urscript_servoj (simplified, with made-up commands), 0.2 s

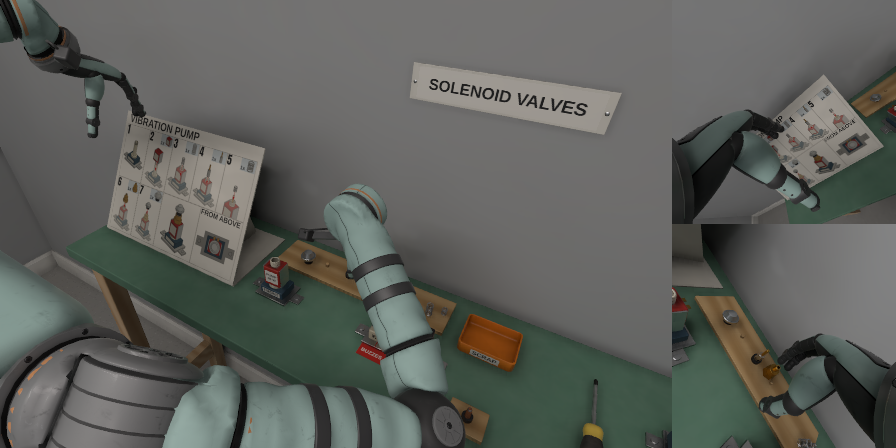R joints 46 53 -21 116 85 -104 65, 519 -212 114, 0 1 -100, 96 29 0, 48, tips 12 9 105, 20 70 106, 6 70 105. L joints 150 78 -91 128 141 -109 124, 359 153 370, 0 0 -100, -98 -19 0, 81, tips 13 10 103, 18 -89 104, 3 -90 105. Torso joints 232. Base. Camera -1 -476 617, 70 41 -58, 51 -86 1
right: servoj([0.8105, 0.9217, -0.3718, 2.0210, 1.4759, -1.8205, 1.1262])
right: rq_move(103)
right: set_thumb([0.012, 0.009, 0.105])
right: set_index([0.020, 0.070, 0.106])
right: set_middle([0.006, 0.070, 0.105])
left: servoj([2.6121, 1.3621, -1.5851, 2.2350, 2.4600, -1.9056, 2.1600])
left: rq_move(0)
left: set_thumb([0.013, 0.010, 0.103])
left: set_index([0.018, -0.089, 0.104])
left: set_middle([0.003, -0.090, 0.105])
set_torso([0.232])
set_base([0.000, 0.000, 0.0000])

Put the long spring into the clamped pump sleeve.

right: servoj([0.7344, 0.9572, -0.2431, 1.8800, 1.5726, -1.7021, 0.7162])
left: servoj([2.6127, 1.3611, -1.5856, 2.2336, 2.4609, -1.9069, 2.1600])
set_base([0.000, 0.000, -0.0001])
